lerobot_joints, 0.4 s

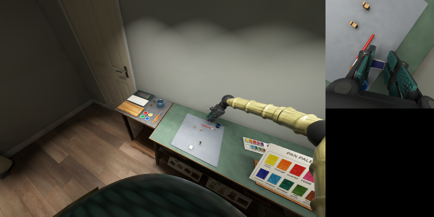R joints 89 29 65 70 115 59 -69, 888 -122 79, -6 28 -96, 98 20 0, 29. Torso joints 773. Camera 127 31 825, 67 27 -69, 38 -93 0
{"j1.pos": 88.8, "j2.pos": 28.6, "j3.pos": 64.9, "j4.pos": 70.3, "j5.pos": 114.9, "j6.pos": 58.7, "j7.pos": -69.4, "grip.pos": 26, "t1.pos": 772.6}

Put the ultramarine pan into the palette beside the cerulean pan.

{"j1.pos": 91.8, "j2.pos": 38.7, "j3.pos": 63.7, "j4.pos": 78.8, "j5.pos": 113.8, "j6.pos": 58.7, "j7.pos": -68.7, "grip.pos": 21, "t1.pos": 772.4}
